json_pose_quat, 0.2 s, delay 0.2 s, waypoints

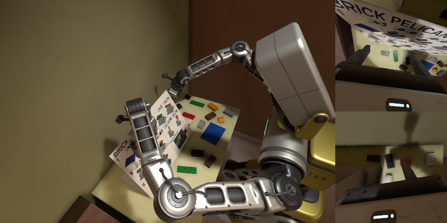R 631 -144 125, 50 11 -86, 22 -97 0, 52. L 503 220 240, 0 0 -100, 0 -100 0, 110. Base. Camera 194 496 851, 38 -56 -73, -87 -49 -8
{"right": {"position": [0.631, -0.144, 0.125], "rotation": [0.028, -0.958, -0.108, -0.264], "gripper": 0.052}, "left": {"position": [0.503, 0.220, 0.240], "rotation": [0.001, -1.000, 0.000, -0.001], "gripper": 0.110}, "base": [0.000, 0.000, 0.000]}

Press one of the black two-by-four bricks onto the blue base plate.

{"right": {"position": [0.646, -0.127, 0.063], "rotation": [0.031, -0.958, -0.114, -0.260]}, "left": {"position": [0.502, 0.219, 0.240]}}
